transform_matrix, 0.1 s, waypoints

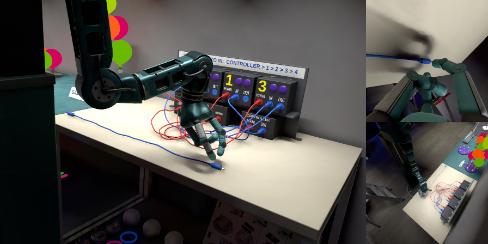R 341 -206 38, -2 -57 -82, -3 -82 57, 32, tips 0 30 107, 19 11 153, -19 11 152. Base. Camera -373 -567 367, 80 52 -29, 56 -82 8
matrix: 1.000 -0.025 -0.019 0.341 -0.031 -0.819 -0.573 -0.206 -0.001 0.573 -0.819 0.038; gripper: 0.032; thumb: 0.000 0.030 0.107; index: 0.019 0.011 0.153; middle: -0.019 0.011 0.152
base: 0.000 0.000 0.000

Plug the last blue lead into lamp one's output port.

matrix: 1.000 -0.025 -0.018 0.343 -0.031 -0.819 -0.573 -0.208 0.000 0.574 -0.819 0.010; thumb: 0.000 0.029 0.106
